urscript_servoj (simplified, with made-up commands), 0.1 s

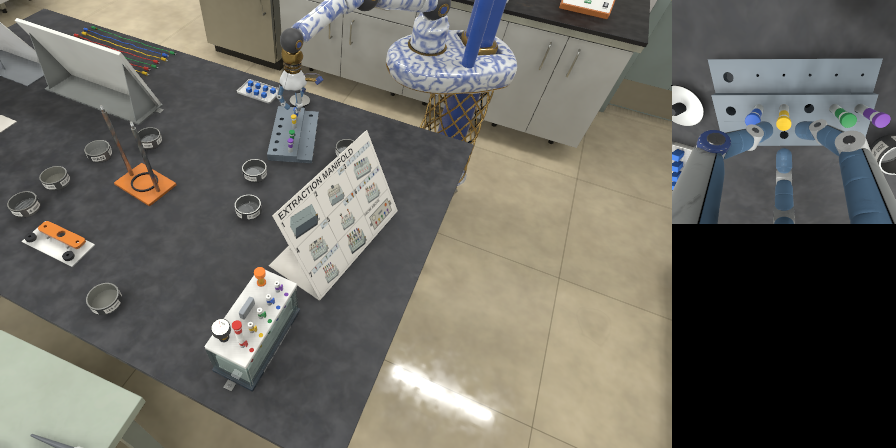R joints -16 68 29 41 -28 75 -11, 641 279 926, 1 0 -100, 69 72 0, 28, tips 0 -22 147, 19 11 147, -19 11 147. Torso joints 574. Base. Camera 760 1623 1924, -14 -61 -78, -98 17 4
servoj([-0.2869, 1.1954, 0.5004, 0.7091, -0.4881, 1.3102, -0.1893])
rq_move(205)
set_thumb([0.000, -0.022, 0.147])
set_index([0.019, 0.011, 0.147])
set_middle([-0.019, 0.011, 0.147])
set_torso([0.574])
set_base([0.000, 0.000, 0.0000])

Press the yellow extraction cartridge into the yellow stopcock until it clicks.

servoj([-0.2855, 1.1935, 0.5001, 0.7146, -0.4884, 1.3060, -0.1876])
set_thumb([0.000, -0.021, 0.147])
set_index([0.019, 0.010, 0.147])
set_middle([-0.018, 0.011, 0.147])
